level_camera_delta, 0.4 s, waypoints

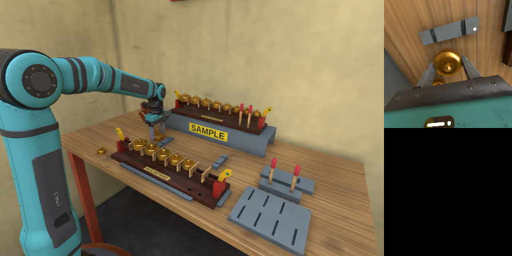R -169 457 930, 0 100 0, -56 0 -83, 62. Base. Camera 479, 1 41 91, 100 -1 0

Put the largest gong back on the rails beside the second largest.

R500492500500500500490 B500499500
